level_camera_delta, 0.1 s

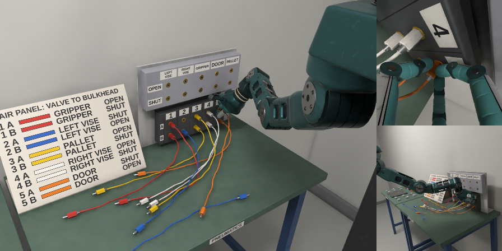R 165 632 1239, -27 63 73, 53 -53 66, 10, tips 0 -20 151, 2 1 144, -15 9 150. Base. Camera 739, 2 50 86, 100 -5 0

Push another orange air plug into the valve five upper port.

R502498495501500500552t500482502i536521509m482510503 B500500500
